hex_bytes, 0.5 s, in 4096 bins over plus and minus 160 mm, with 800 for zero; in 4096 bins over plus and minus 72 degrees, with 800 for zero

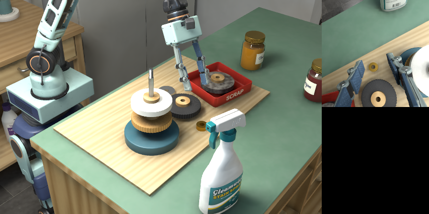R 105 647 1008, 28 87 -41, -82 -1 -57, 52. Base. Camera 842, 0 59 80, 100 0 0

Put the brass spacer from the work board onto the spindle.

5D56CEC8C8328067AD9EB800800800
